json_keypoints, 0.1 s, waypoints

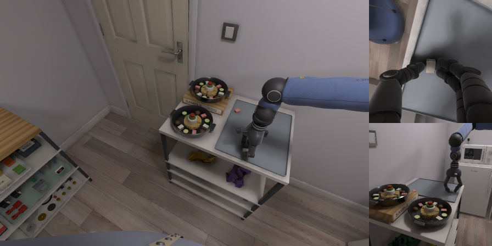R 660 -127 30, 0 0 -100, 99 16 0, 28, tips 0 -25 177, 15 26 178, -15 25 178. Camera 132 20 738, 63 22 -75, 32 -95 0
{"arm": {"points": [660.7, -126.2, 149.9, 636.5, -130.5, 29.9, 684.3, -122.7, 29.8], "thumb": [0.0, -25.4, 176.6], "index": [15.2, 25.6, 177.9], "middle": [-15.2, 25.5, 178.0]}}

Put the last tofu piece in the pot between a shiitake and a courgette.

{"arm": {"points": [661.3, -125.6, 150.7, 643.2, -129.0, 30.7, 679.0, -123.0, 30.6], "thumb": [0.0, -18.3, 176.4], "index": [15.2, 20.2, 177.8], "middle": [-15.2, 18.5, 177.9]}}
